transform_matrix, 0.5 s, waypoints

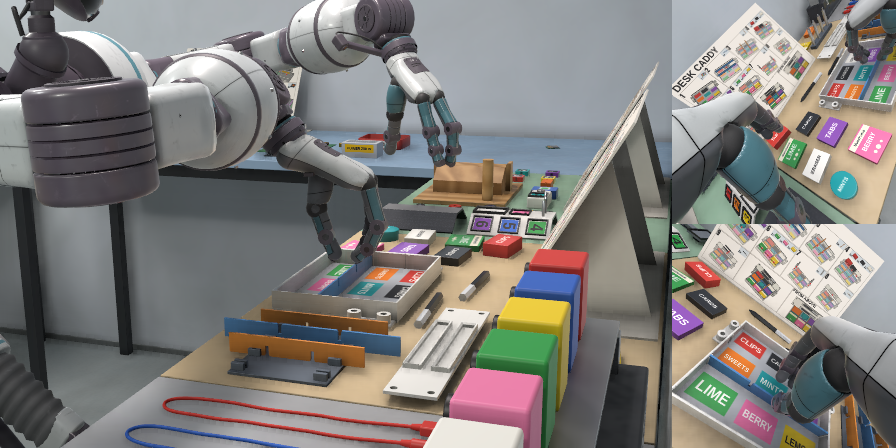R 621 56 66, 7 -1 -100, 100 7 7, 16, tips 21 40 153, 29 76 155, 6 77 155. L 633 390 154, 0 1 -100, -81 59 1, 119, tips 21 14 152, 30 -130 154, 6 -130 154. Base. Camera 1042 -1148 406, -33 91 -23, 94 34 -2
right matrix: -0.065 0.996 0.067 0.621 0.998 0.066 -0.012 0.056 -0.017 0.066 -0.998 0.066; gripper: 0.016; thumb: 0.021 0.040 0.153; index: 0.029 0.076 0.155; middle: 0.006 0.077 0.155
left matrix: -0.585 -0.811 -0.003 0.633 -0.811 0.585 0.010 0.390 -0.006 0.008 -1.000 0.154; gripper: 0.119; thumb: 0.021 0.014 0.152; index: 0.030 -0.130 0.154; middle: 0.006 -0.130 0.154
base: 0.000 0.000 0.000

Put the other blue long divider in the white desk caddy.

right matrix: -0.626 0.779 0.036 0.632 0.779 0.626 0.014 -0.039 -0.011 0.037 -0.999 0.083; thumb: 0.021 0.039 0.153; index: 0.029 0.077 0.155
left matrix: -0.585 -0.811 -0.002 0.632 -0.811 0.585 0.012 0.389 -0.008 0.009 -1.000 0.154
